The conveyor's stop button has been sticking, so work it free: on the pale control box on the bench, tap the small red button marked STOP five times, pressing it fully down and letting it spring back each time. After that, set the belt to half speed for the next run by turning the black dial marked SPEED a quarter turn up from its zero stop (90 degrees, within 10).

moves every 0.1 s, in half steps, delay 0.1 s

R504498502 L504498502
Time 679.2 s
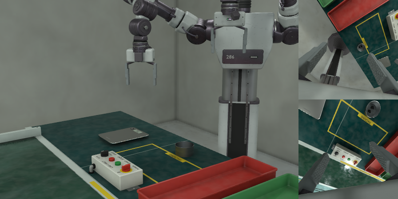C513 R492574634500600500598500481104e483478689 L575538603500600500402500519104e633449640

hold
hold
hold
R501498503
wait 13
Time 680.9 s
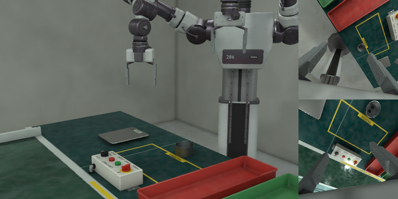C513 R491575634500600500598500481104e483478690 L575538603500600500402500519104e633449640

hold
hold
hold
hold
hold
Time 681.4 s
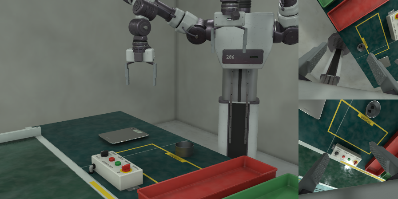C513 R491575634500600500598500481104e483478690 L575538603500600500402500519104e633449640

hold
hold
hold
hold
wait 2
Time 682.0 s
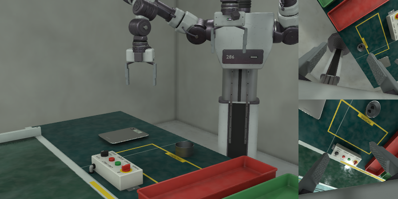C513 R491574634500600500598500481104e483478690 L575538603500600500402500519104e633449640

hold
hold
hold
hold
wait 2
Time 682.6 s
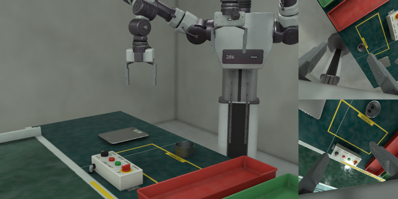C513 R491574634500600500598500481104e483478690 L575538603500600500402500519104e633449640

hold
hold
hold
hold
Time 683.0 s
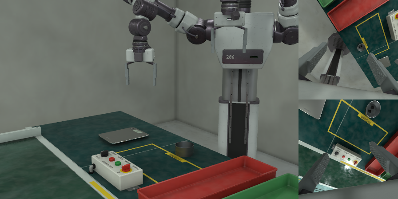C513 R491575634500600500598500481104e483478690 L575538603500600500402500519104e633449640

hold
hold
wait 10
R504500502 L503502503
R504506502e500510496 L503508503e494512498
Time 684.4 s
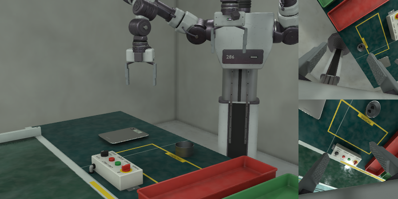C513 R491575634500600500598500481104e483478690 L575538603500600500402500519104e633449640

R504518502e500522496 L503520503e494524498
R503532503e501536498 L504532502e494538498
R501542503e500544496 L502542501e494548498
R502552501e498552495 L502552501e493552495
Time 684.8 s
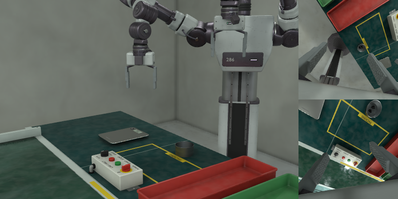C513 R492579634500600500598500481104e483481689 L576543603500600500402500519104e632452640

R502556501e499552493 L503556503e494554493
R504554502e499552493 L503556503e496554494
R503548503e500550496 L503550503e495552496
R503542503e499548497 L504544502e496550498
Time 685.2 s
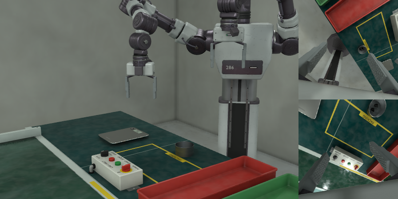C513 R491590634500600500598500481104e483491689 L575554603500600500402500519104e632462640

R503542503e499548497 L504544502e496548498
R504542502e502546496 L504542502e496548500
R504546502e500548496 L504544502e494550498
R502546501e500548496 L502546501e494550498
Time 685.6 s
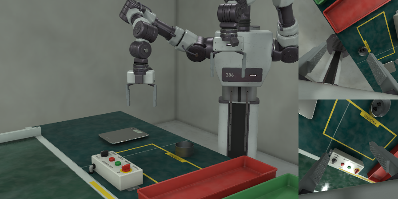C513 R492598634500600500598500481104e482500689 L576562603500600500402500519104e632471640

R501544503e499548497 L501546503e494550498
R502544501e502546496 L501546503e496550498
R504544502e502546496 L503544503e496550498
R504544502e502548496 L504544502e496550498
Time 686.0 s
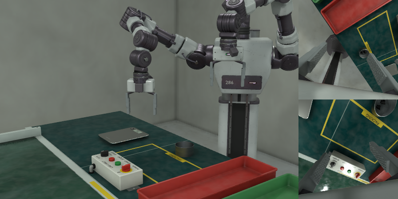C513 R492607634500600500598500481104e482508689 L575571603500600500402500519104e632479640

R503544503e499548497 L504544502e496550498
R501544503e499548497 L504544502e496550498
R501544503e499548497 L503546503e496550498
R502546501e500548496 L504546502e496550498
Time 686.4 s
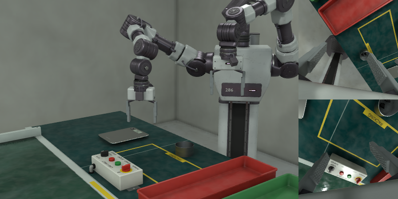C513 R492616634500600500598500481104e482517689 L575580603500600500402500519104e632488640

R504542502e502546496 L502542501e496548498
R504534502e503542499 L502534501e497546503
R502520501e504530502 L501522503e497534503
hold
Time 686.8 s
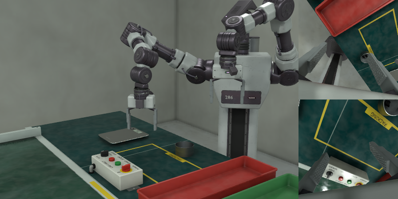C513 R492624634500600500598500481104e483526689 L575588603500600500402500519104e632497640

hold
R503498503
hold
hold
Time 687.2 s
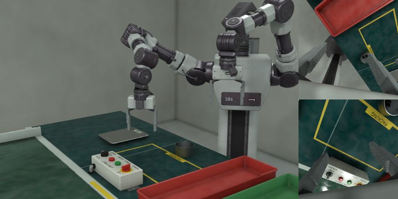C513 R492624634500600500598500481104e483528689 L575588603500600500402500519104e632499641

hold
R495500491500484500460
R486502481500464500460
R477506466499442502460
R471508460499428502460
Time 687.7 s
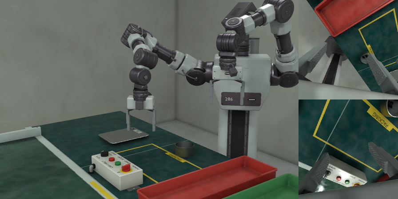C513 R490625633500600500600500491095e483527688 L575588603500600500402500519104e632499640

R469506456500420500460
R469506456500418500460
R469506456498418499460
R467506454497418501460
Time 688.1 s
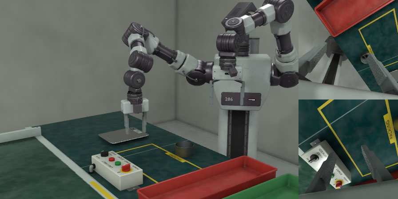C513 R484626624500600501592499539059e486526680 L575589603500600500402500519104e632499641

R467506456497418501460
R467506456499418502460
R467506456499416502500
R467506454499418502500e517514444
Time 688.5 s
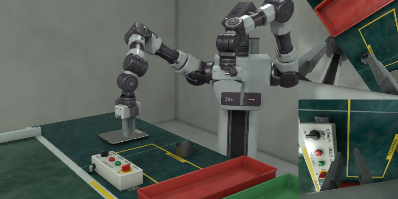C513 R478628616500600500559500581023e489526671 L575589603500600500402500519104e632499641

R467508454498416499500e514522447
R469508456498418499500e516522446
R467506456499418502500e522520444
R469506456499418502500e524520443 L504498502
